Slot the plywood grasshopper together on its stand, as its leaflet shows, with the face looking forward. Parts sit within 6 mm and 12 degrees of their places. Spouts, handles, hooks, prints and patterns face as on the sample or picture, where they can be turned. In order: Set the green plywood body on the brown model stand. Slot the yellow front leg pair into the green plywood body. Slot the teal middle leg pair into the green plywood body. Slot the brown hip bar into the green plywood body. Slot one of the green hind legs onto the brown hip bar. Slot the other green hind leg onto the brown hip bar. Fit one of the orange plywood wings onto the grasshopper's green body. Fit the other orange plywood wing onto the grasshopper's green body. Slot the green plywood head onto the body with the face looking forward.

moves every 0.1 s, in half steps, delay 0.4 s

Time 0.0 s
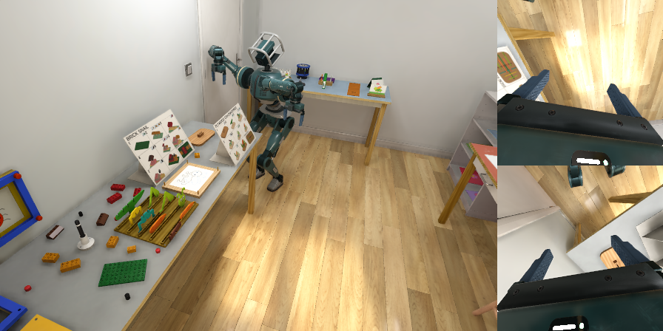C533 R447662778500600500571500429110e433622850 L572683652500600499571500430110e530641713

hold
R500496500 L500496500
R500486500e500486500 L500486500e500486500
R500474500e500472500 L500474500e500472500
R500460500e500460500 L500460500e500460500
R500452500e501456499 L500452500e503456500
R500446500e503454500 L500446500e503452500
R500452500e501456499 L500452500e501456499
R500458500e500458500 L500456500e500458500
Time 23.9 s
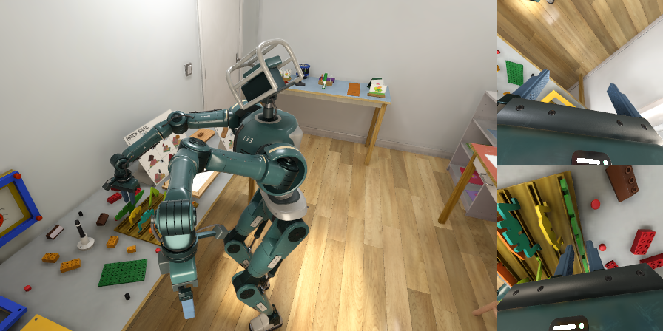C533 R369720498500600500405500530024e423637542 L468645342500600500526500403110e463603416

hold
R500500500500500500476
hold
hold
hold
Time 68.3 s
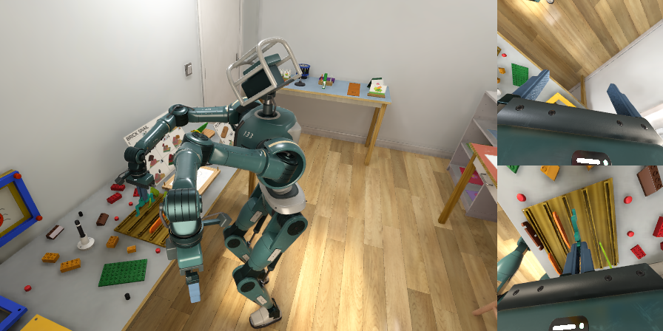C533 R392699485499600500408499540005e422631553 L469645351500600500527500404110e463603425

R508480616503534500500e529480600
R508480616503534500500e536486600
R508482616503534500500e542494598
R508482616503532500500e548496592
R508482616502532499500e553496585
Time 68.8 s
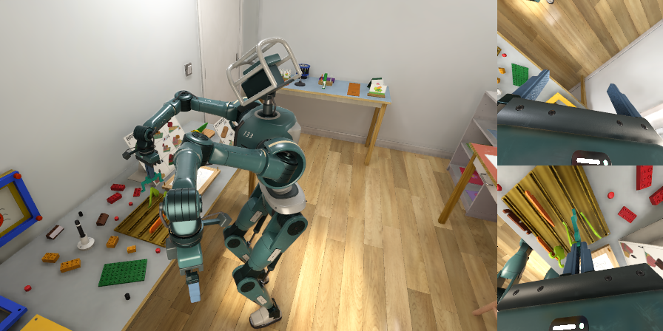C533 R394689511498600502422498562005e425623579 L469645351500600500527500404110e463603425

R510482614502532499500
R510480614503534500500
R510480614503534500500
R510480614503532500500
R510482614503532500500
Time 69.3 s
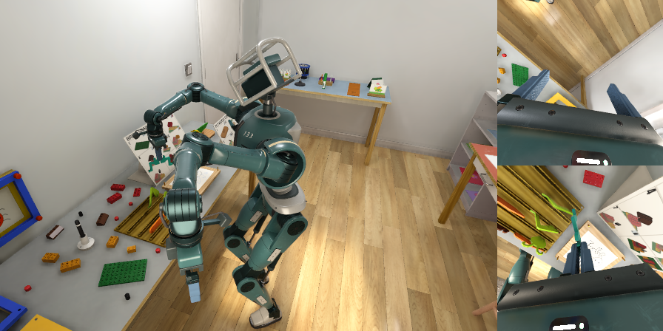C533 R396684541498600503444496583005e436621604 L469645351500600500527500404110e463603425

R510482614503534500500
R508482616503534498500
R508480616503534498500
R510480614503532500500
R510480614503532500500
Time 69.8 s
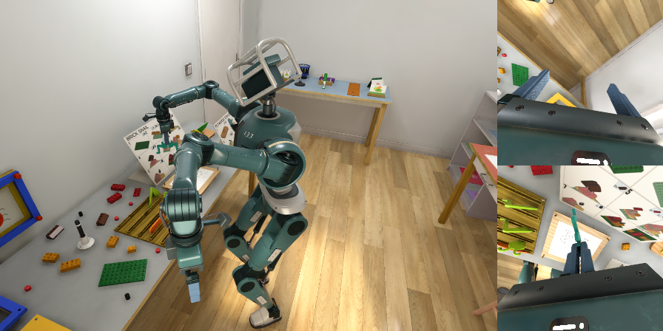C533 R399679571499600505471495596005e453625622 L469645351500600500527500404110e463603425

R511482616502532499500
R510482614503534498500
R510482614504534499500
R509480610503532500500
R508482601502528499500
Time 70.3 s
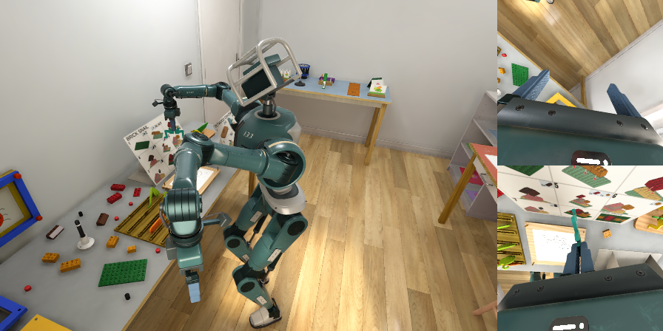C533 R401674601501600507501493600005e468630631 L469645351500600500527500404110e463603425

R507486587502524499500
R505490561503518500500
R504494539503512500500
R501496519
hold
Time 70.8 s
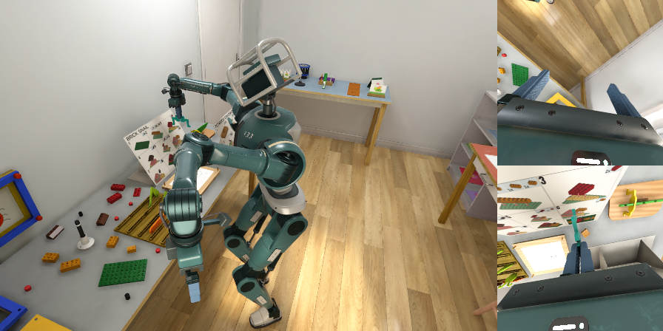C533 R404669630504600507529492595005e474632634 L470645351500600500527500404110e463603425

hold
R499500498500500500500
B500499500
B497496500
B493491500
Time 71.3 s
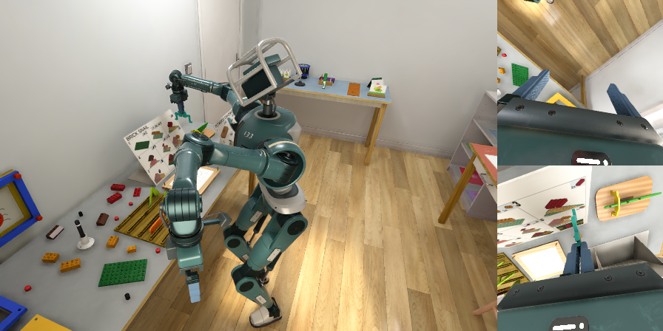C533 R405667640505600508538491592005e475632634 L469645351500600500527500404110e463603425

B489484500
B485477500
B481472500
B478468500
B477466500
B476464500
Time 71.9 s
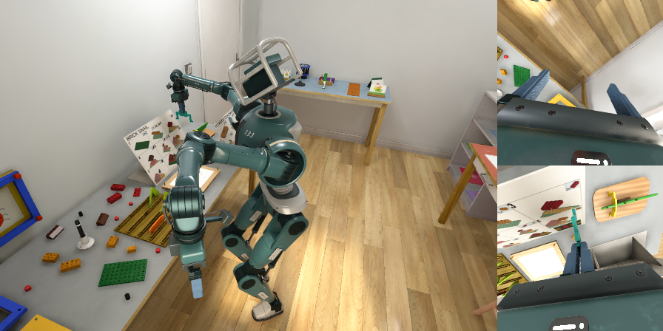C533 R406667643505600508538491592005e476632638 L471646354500600500527500404110e465603429

B476465500
B477467500
B479470500
B483474501
B486479501
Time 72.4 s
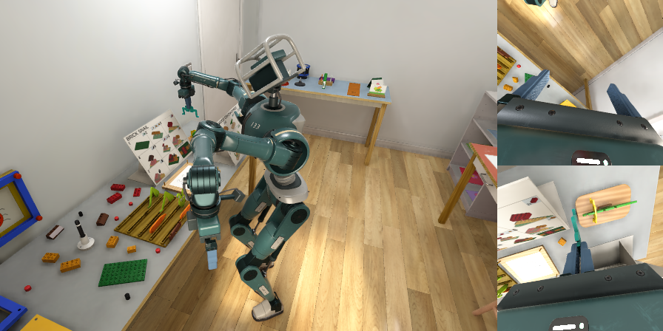C533 R412667663505600508538491592005e482632657 L477645374500600500527500404110e471603448

B490485500
B495493499
hold
hold
hold
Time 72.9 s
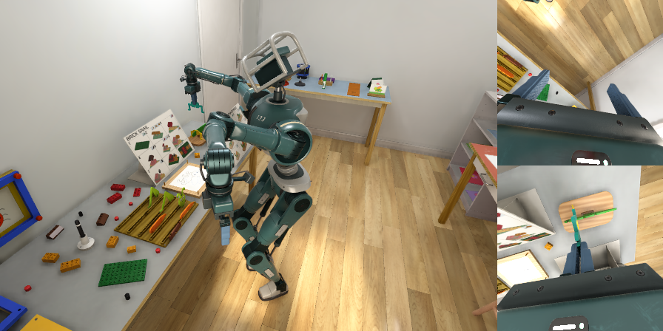C533 R418668680505600508538491592005e488632674 L483645391500600499527500404110e477603465

hold
hold
hold
R500502500
R500510503
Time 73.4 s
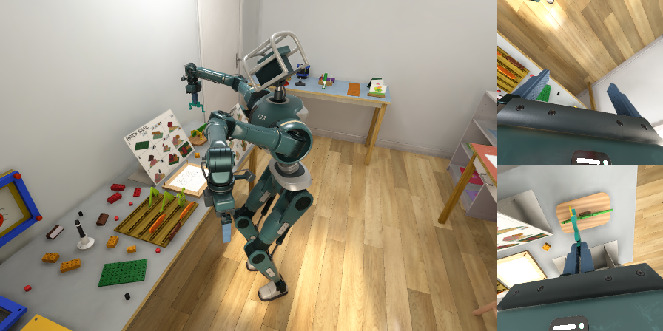C533 R419667682505600508538491592005e489632676 L484645393500600500527500404110e478603467

R501524504498500501500
R500542507497500502500
R501558512495500504500
R499570516494500502500
R499574516495500504500
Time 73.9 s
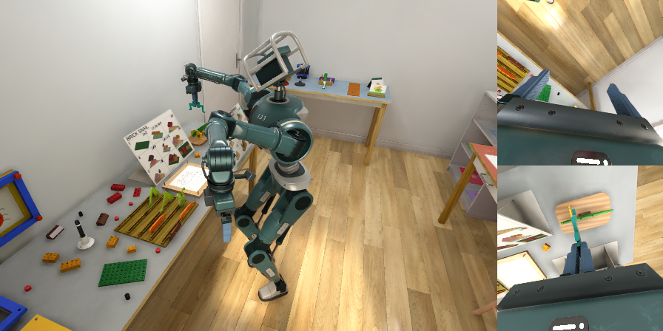C533 R419669682505600508538491592005e489632676 L484645393500600500527500404110e478603467

R499574516495500504500
R501574514495500504500
R500572513495500504500
R500572513495500504500
R498562511
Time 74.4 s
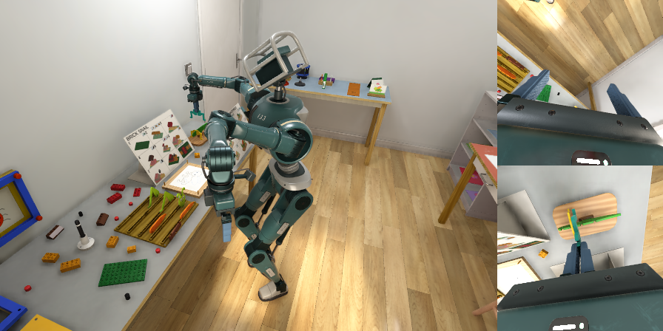C533 R419685685503600503538496592005e492634677 L484645393500600500527500404110e478603467

R499550508497500502500
R500532503
R501518502
hold
hold
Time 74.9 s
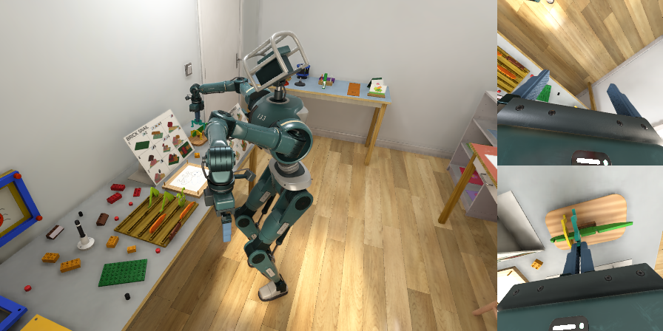C533 R419703689501600499538500592005e492635677 L484645393500600500527500404110e478603467

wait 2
R500502500
R499504498
R500506497502500499500
R499510496
R499512496
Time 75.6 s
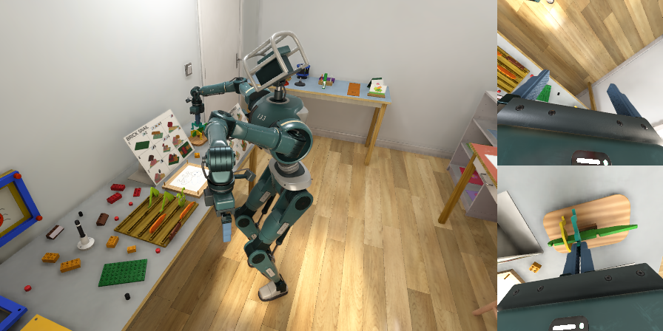C533 R419707689500600499539501592005e491635677 L484645393500600500527500404110e478603467

R500514497
R500512497
R499508498
hold
hold
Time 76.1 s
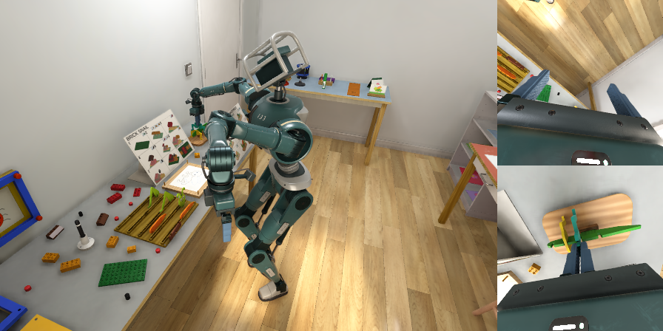C533 R419709688500600499539500592005e490635676 L484645393500600500527500404110e478603467

hold
R501504502503500500500
R501506502
R500510500503500500500
R500514500
R500518500
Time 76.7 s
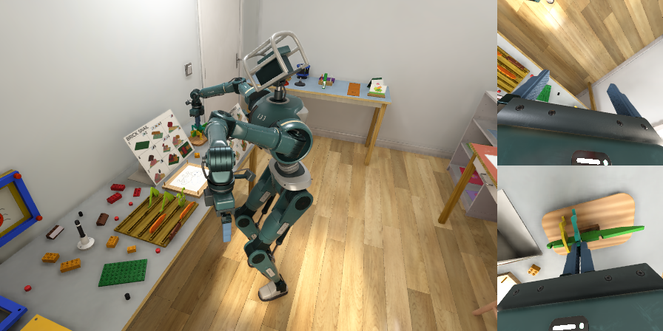C533 R418710688500600499539501592005e490635676 L484645393500600500527500404110e478603467

R500518500
R500514500
R501510502
hold
hold
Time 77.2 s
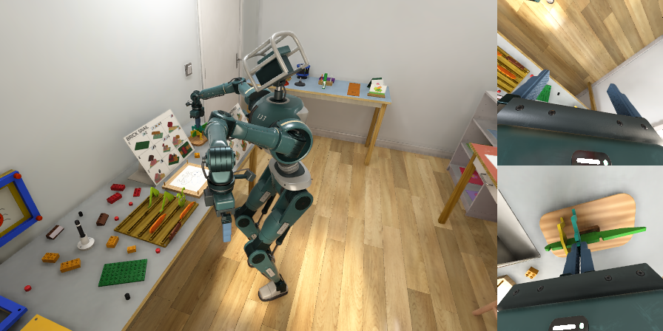C533 R419713688500600501538499592005e489635676 L484645393500600500527500404110e478603467

hold
R500502500502500499500
R500504500
R500508500
R501510502502500499500
R501512502
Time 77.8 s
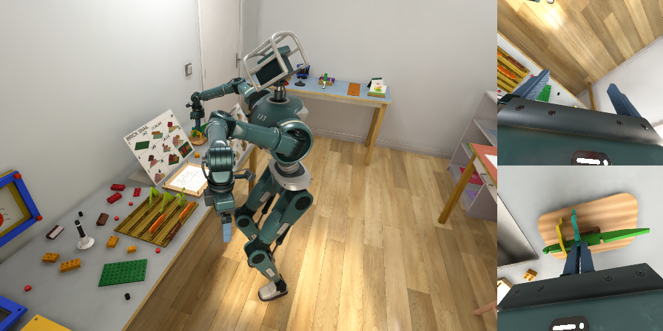C533 R419715688500600501538499592005e489635676 L484645393500600500527500404110e478603467

R501514502
hold
hold
R502512503
R502508503497500500500
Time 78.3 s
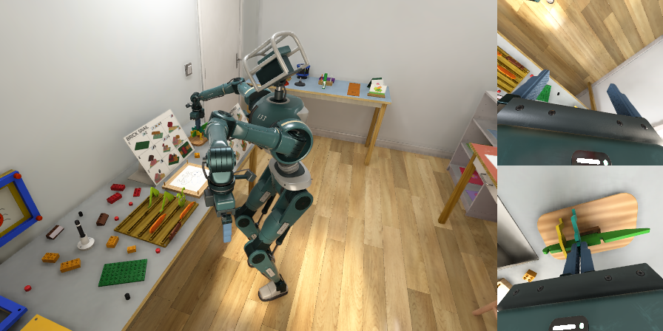C533 R419715688501600502539498592005e488635676 L484645393499600500527500404110e478603467

R502504503
R501502502497500500510
hold
hold
hold
R500500500
